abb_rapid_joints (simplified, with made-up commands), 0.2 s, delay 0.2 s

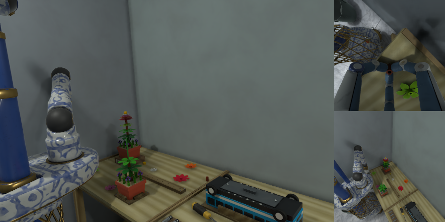R joints -50 50 0 129 13 0 40, 264 247 9, -1 0 -100, 100 -5 -1, 10, tips 0 -13 133, 11 6 134, -11 7 134. Torso joints 577. Base. Camera -552 -942 599, 83 53 -18, 53 -85 -6
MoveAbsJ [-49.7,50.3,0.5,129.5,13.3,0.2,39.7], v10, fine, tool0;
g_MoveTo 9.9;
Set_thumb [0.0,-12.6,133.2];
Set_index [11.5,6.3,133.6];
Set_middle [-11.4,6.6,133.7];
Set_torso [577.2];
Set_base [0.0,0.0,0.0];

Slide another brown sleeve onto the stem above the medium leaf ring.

MoveAbsJ [-49.3,47.5,0.1,131.0,13.0,1.6,39.3], v80, fine, tool0;
g_MoveTo 0.0;
Set_thumb [0.0,-6.7,128.0];
Set_index [1.7,1.1,125.8];
Set_middle [-3.2,1.8,125.8];
Set_base [0.1,0.1,0.0];
